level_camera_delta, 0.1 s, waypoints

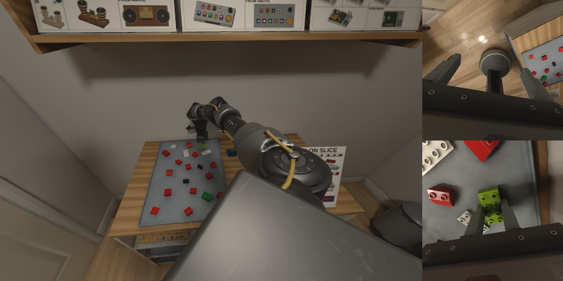R -64 667 706, 0 100 0, 6 0 100, 30. L -543 208 77, 0 100 0, 58 0 81, 110. Base. Head -54 41. Camera 692, 0 66 75, 100 0 0

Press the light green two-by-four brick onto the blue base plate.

R501472500500501500470 L500500500 B500500500 E501500
